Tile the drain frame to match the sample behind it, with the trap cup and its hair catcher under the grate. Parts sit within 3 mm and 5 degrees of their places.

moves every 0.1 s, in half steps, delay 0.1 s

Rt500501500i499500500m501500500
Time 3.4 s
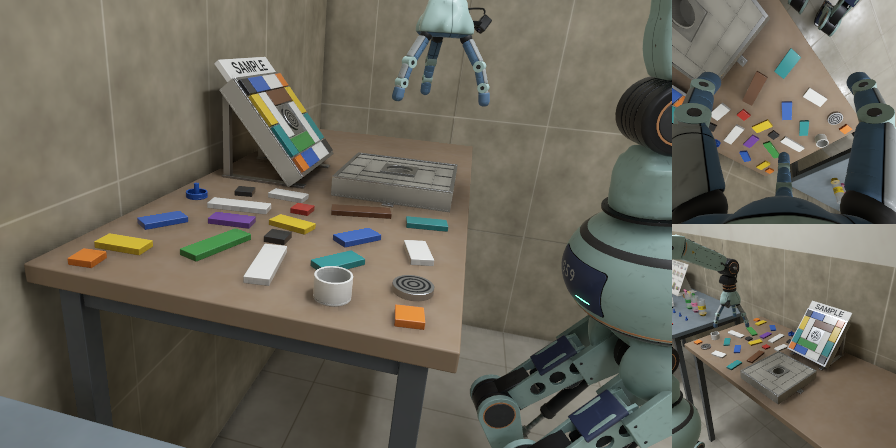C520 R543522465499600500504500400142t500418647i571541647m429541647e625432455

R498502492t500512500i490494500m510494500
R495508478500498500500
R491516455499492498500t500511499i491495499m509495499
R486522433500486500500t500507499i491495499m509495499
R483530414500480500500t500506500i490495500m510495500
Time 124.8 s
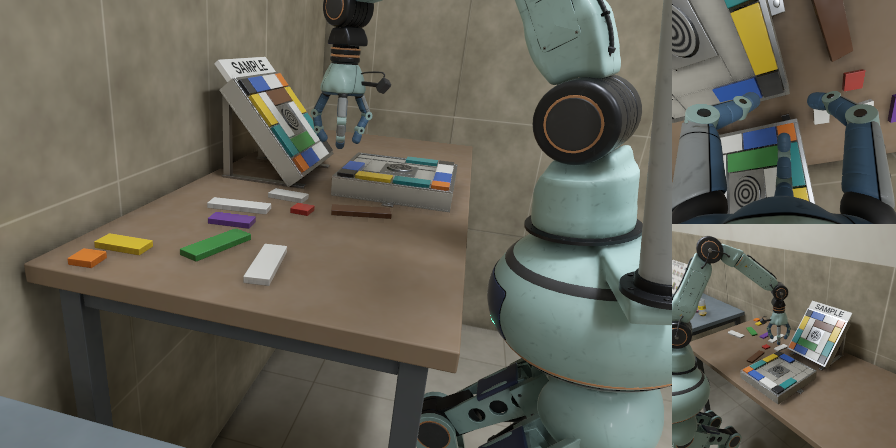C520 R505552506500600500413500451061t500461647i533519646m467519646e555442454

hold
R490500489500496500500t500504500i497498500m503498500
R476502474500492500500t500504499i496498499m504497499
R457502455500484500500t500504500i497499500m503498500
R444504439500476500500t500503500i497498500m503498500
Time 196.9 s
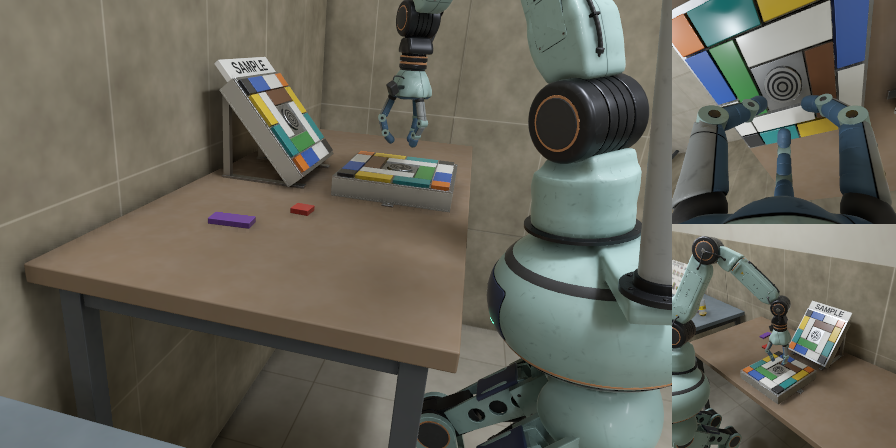C520 R543554530500600500455500589045t500470647i527515647m474516647e565441463

R472496503500516500500t500495500i504502500m496502500
R443492507500532500500t500487500i510506500m489506500
R424492510500538500500i510506500
R419494512500538500500
R435494509500526500500
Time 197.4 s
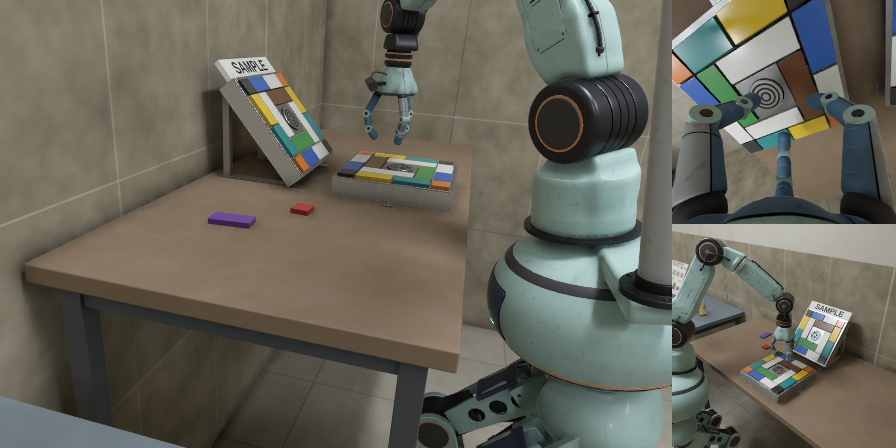C520 R532553531500600500473500596064t500460647i534520647m466520647e561443464

R458496506501512502500
R479498504501504502500
hold
R500500500
hold
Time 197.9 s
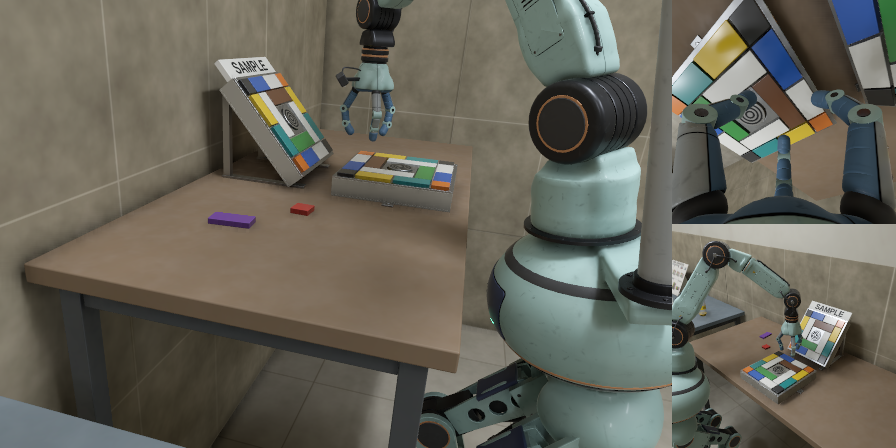C520 R522552532500600500485500599070t500457647i537521647m463522647e557446466

hold
hold
hold
hold
hold
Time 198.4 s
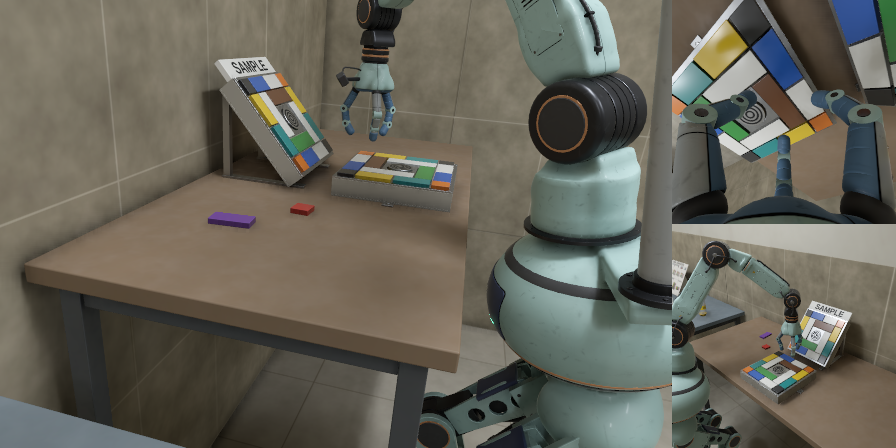C520 R522552532500600500485500599070t500457647i537521647m463522647e557445466

hold
hold
hold
hold
hold
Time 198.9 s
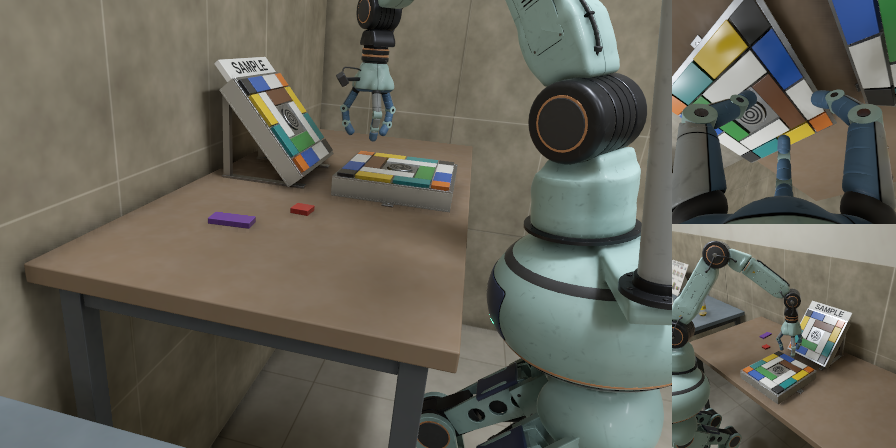C520 R522552532500600500485500599070t500457647i537521647m463522647e557445466

done
